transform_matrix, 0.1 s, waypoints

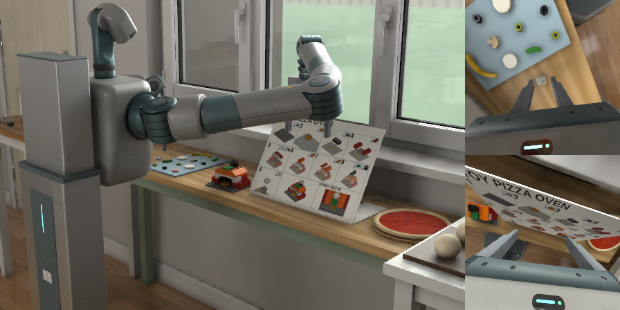R 543 -373 242, 0 0 -100, 13 -99 0, 128. L 551 377 47, 0 0 -100, -93 36 0, 45. Base. Camera -1018 -1534 692, 70 67 -26, 69 -72 0
right matrix: 0.992 0.128 -0.001 0.543 0.128 -0.992 0.001 -0.373 -0.001 -0.001 -1.000 0.242; gripper: 0.128
left matrix: -0.361 -0.933 0.002 0.551 -0.933 0.361 -0.001 0.377 0.001 -0.003 -1.000 0.047; gripper: 0.045
base: 0.000 0.000 0.000

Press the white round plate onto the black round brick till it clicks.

right matrix: 0.992 0.125 -0.002 0.543 0.125 -0.992 -0.003 -0.373 -0.002 0.002 -1.000 0.242
left matrix: -0.363 -0.932 -0.003 0.556 -0.932 0.363 -0.005 0.380 0.005 0.001 -1.000 0.041
base: 0.000 -0.001 0.000
